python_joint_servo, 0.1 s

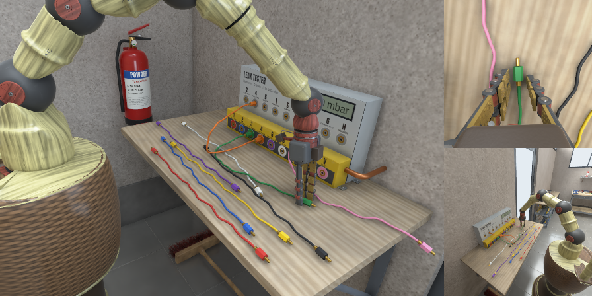R joints 42 39 26 70 -9 40 55, 542 -496 23, 0 -13 -99, -100 1 0, 30. Torso joints 252. Base. Camera -184 -795 527, 69 58 -43, 66 -75 4
arm.servo_j([0.732, 0.682, 0.448, 1.226, -0.151, 0.698, 0.960])
arm.gripper.move(0.030)
torso.move(0.252)
base.move(0.000, 0.000, 0.000)

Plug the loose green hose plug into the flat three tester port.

arm.servo_j([0.732, 0.683, 0.448, 1.226, -0.152, 0.699, 0.960])
arm.gripper.move(0.000)
